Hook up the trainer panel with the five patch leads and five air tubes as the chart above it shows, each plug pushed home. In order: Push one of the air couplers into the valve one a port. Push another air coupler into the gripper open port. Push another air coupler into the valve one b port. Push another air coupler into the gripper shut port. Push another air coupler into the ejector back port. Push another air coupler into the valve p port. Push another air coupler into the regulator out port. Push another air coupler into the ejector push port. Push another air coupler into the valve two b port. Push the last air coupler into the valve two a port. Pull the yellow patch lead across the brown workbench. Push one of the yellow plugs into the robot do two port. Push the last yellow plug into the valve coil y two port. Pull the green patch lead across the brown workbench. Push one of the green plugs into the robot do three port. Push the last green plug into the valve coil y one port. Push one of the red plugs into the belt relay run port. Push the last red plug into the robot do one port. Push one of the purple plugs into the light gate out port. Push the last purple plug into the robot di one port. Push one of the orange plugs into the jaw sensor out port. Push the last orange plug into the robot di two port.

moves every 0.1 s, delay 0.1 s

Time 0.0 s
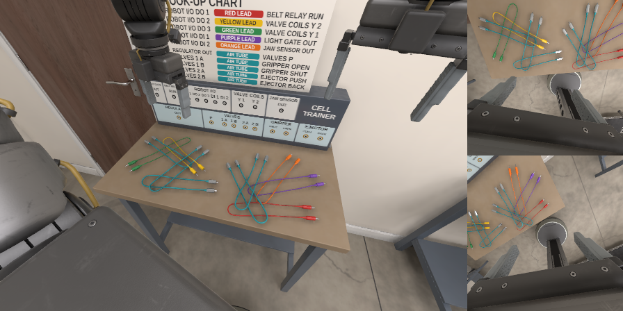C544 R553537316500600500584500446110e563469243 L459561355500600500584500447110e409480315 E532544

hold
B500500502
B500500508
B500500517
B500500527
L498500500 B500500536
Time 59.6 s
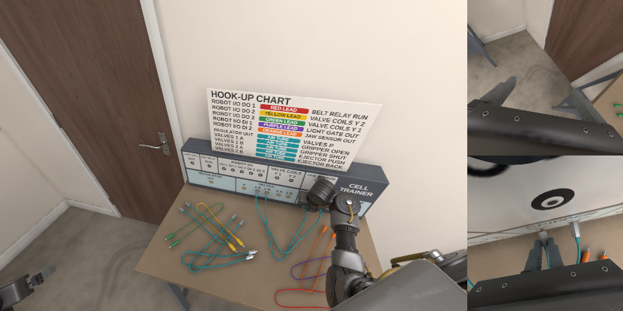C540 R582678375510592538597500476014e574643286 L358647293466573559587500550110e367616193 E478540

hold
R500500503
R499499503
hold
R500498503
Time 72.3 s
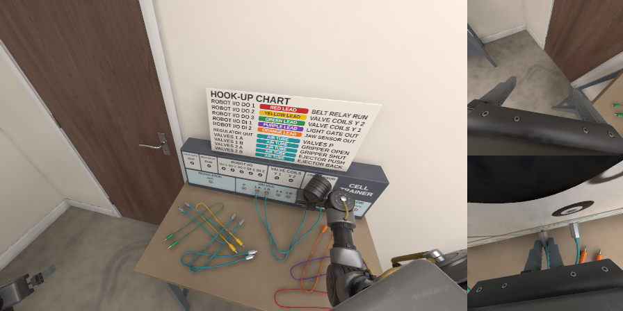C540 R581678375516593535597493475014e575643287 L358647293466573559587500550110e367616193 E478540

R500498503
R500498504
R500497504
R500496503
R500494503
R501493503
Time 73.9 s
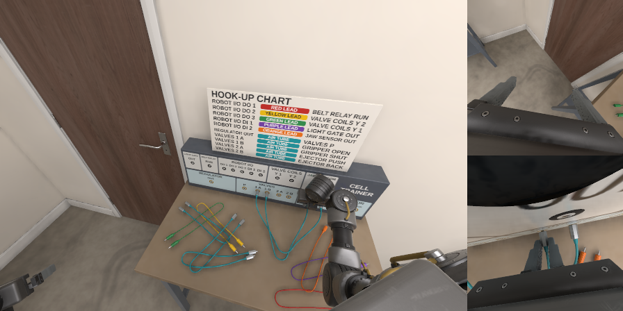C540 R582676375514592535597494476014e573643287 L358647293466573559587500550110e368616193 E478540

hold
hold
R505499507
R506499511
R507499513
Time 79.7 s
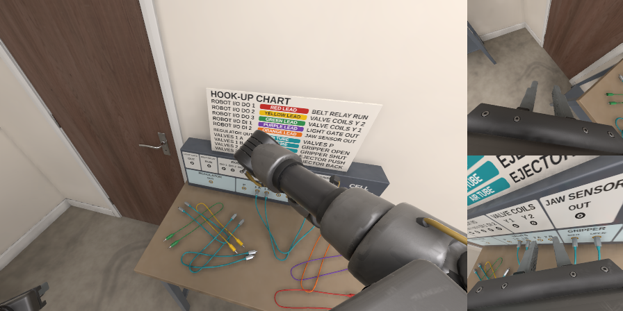C540 R567646369484557581598521505030e516574338 L370647287466573559587500550030e364612191 E478540

R471468478489486483500e444521455
R475486480487490485500e462525463
R481502485490493489500e483513482
R490509493494496494500e497505496
R497507499
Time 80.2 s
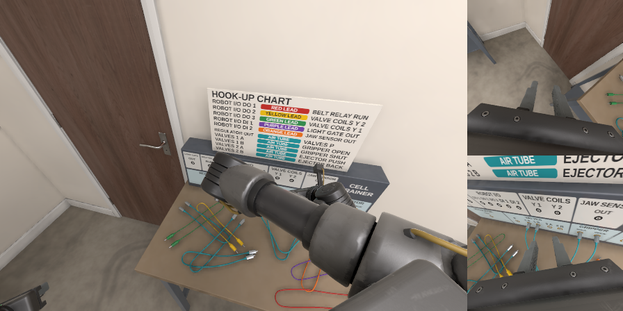C540 R556638360485572568598501521030e497579324 L370647287466573559587500550030e365612192 E478540

hold
hold
hold
hold
hold
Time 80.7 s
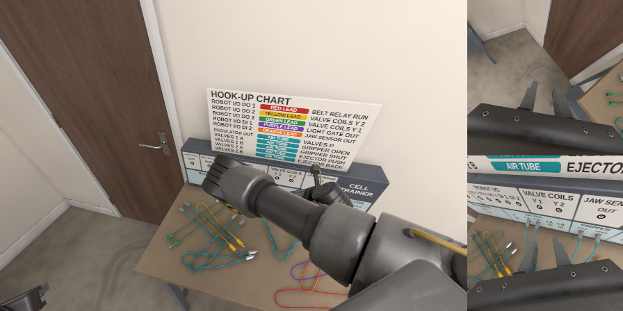C540 R555639360485573567598500522030e497579324 L370647287466573559587500550030e365612192 E478540

Re504494506
Re509488512
Re512485515
hold
hold
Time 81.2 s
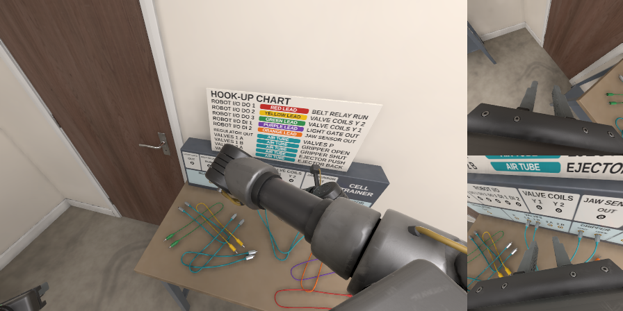C540 R555639360485573567598500522030e499576327 L370647287466573559587500550030e364612191 E478540

hold
B500500499
B500500495
B500500489
B500500481
B500500473
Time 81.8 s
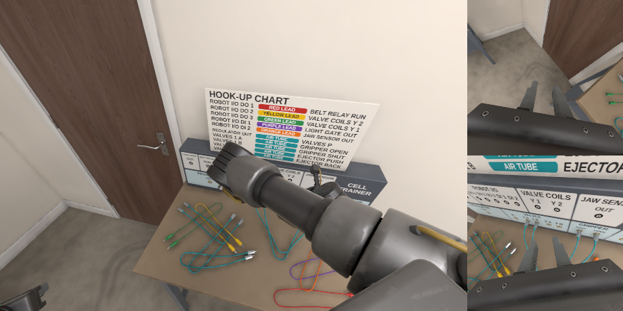C540 R555639360485573567598500522030e501575328 L370647287466573559587500550030e364612192 E478540

R501500500 L501500501 B500500465
B500500458
R501500500 L501500501 B500500452
B500500445
R502500499500501500500 L501499501 B500500439
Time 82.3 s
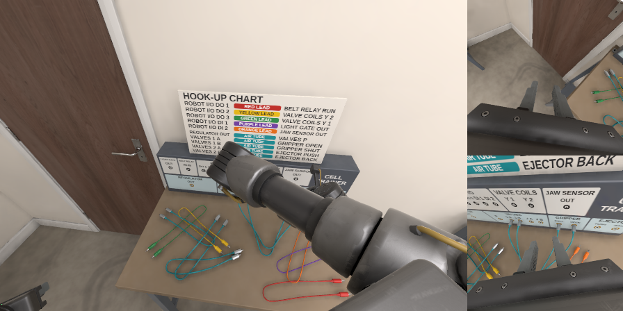C540 R555639360485573567598500522030e500575328 L370647287466573559587500550030e364612192 E478540

B500500434
B500500430
B500500424
L501500500 B500500420
R501500500 B500500418
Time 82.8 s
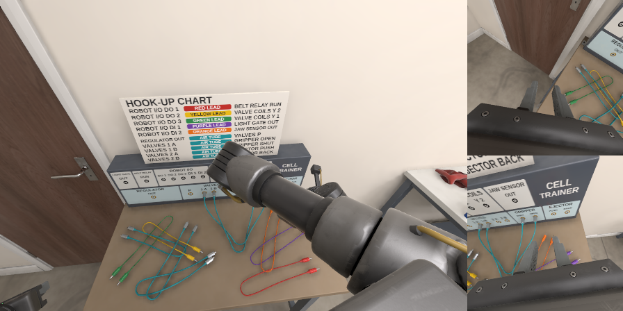C540 R556639359486573567598500521030e500575328 L370647287466573559587500550030e364612192 E478540

B500500415
B500500412
B500500411
B500500411
B500500411
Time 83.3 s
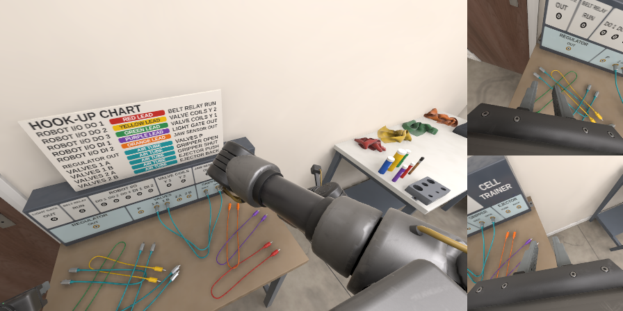C540 R556639359486573567598500521030e500575328 L370647287466573559587500550030e364612192 E478540

B500500412
B500500414
B500500414
B500500417
B500500420
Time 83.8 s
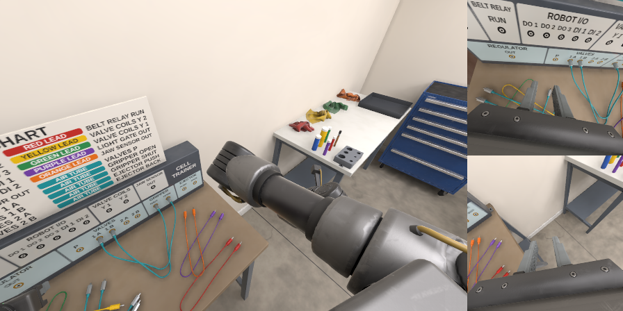C540 R556639359486573567598500521030e500575328 L370647287466573559587500550030e364612192 E478540

B500500425
B500500429
B500500434
L500500499 B500500440
B500500446
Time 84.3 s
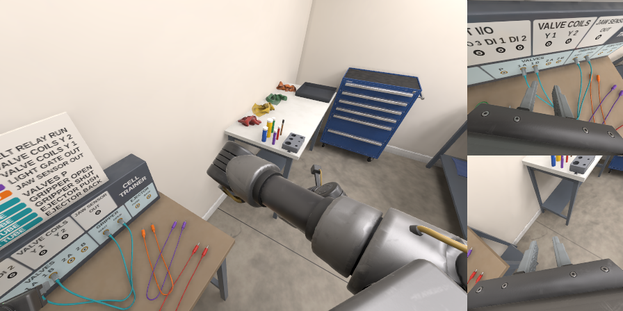C540 R556639359486573567598500521030e500575328 L370647287466573559587500550030e364612192 E478540

R499500500 B500500452
L500500499 B500500458
B500500465
B500500472
B500500481
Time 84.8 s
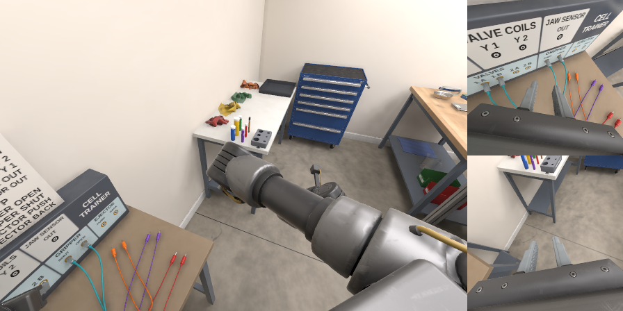C540 R555639360486573567598500521030e500575328 L370647287466573559587500550030e364612192 E478540

R499499500 L499500499 B500500488
R498499500 L499500498
hold
hold
hold
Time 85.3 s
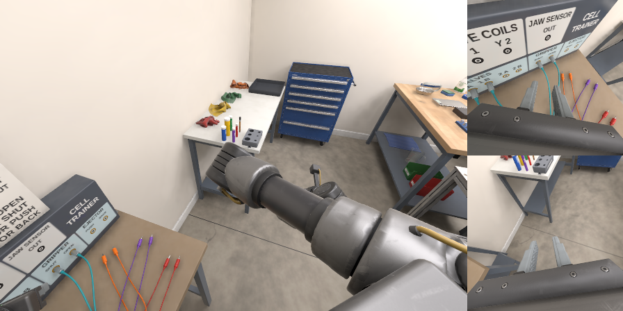C540 R555639360486573567598500521030e500575328 L370647286466573559587500550030e364612191 E478540

hold
E503500
E520500
E550500
E586500
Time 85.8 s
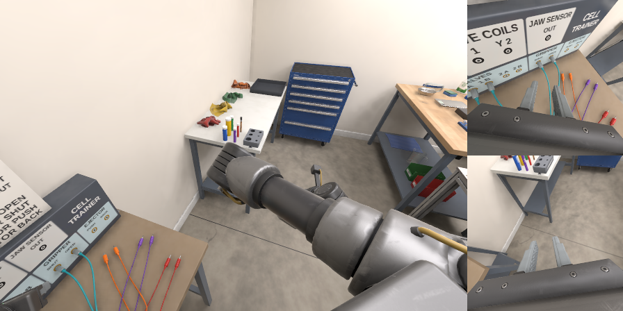C540 R557639359487573567598500519030e501575327 L371647289467573560587500549030e364612193 E479540

E616500
E634500
E635500
E621500
E592500
